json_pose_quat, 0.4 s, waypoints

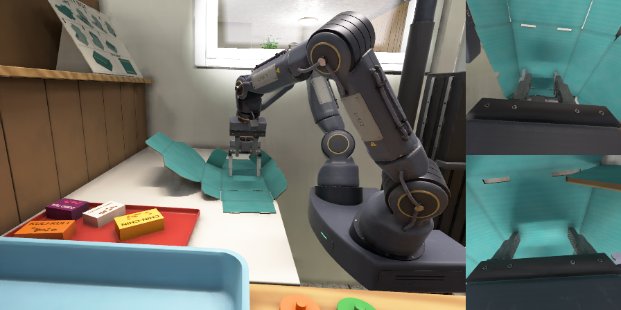R 391 -204 17, 0 31 -95, -100 -1 0, 90. L 397 -126 115, 1 -32 -95, 100 1 0, 43. Base. Camera 462 725 323, -3 -97 -25, -100 2 3
{"right": {"position": [0.391, -0.204, 0.017], "rotation": [0.111, -0.702, 0.695, 0.112], "gripper": 0.090}, "left": {"position": [0.397, -0.126, 0.115], "rotation": [0.115, 0.694, 0.702, -0.112], "gripper": 0.043}, "base": [0.000, 0.000, 0.000]}

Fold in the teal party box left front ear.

{"right": {"position": [0.391, -0.204, 0.009], "rotation": [0.112, -0.702, 0.695, 0.112]}, "left": {"position": [0.354, -0.062, 0.120], "rotation": [0.111, 0.694, 0.703, -0.111], "gripper": 0.025}}
